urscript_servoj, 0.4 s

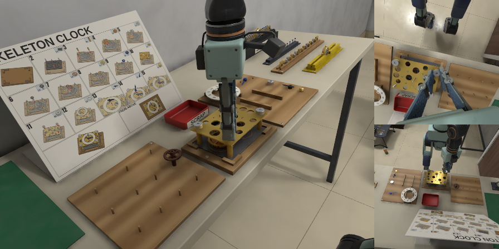R joints 38 32 56 126 -41 43 -162, 401 61 83, -1 0 -100, -47 88 0, 19. Torso joints 343. Base. Camera 130 451 396, 60 -60 -53, -75 -65 -11
servoj([0.6660, 0.5602, 0.9796, 2.2034, -0.7128, 0.7466, -2.8275])
rq_move(220)
set_torso([0.343])
set_base([0.000, 0.000, 0.0000])

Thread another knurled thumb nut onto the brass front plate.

servoj([0.6252, 0.5473, 0.9236, 2.2127, -0.7006, 0.7049, -2.6248])
rq_move(230)
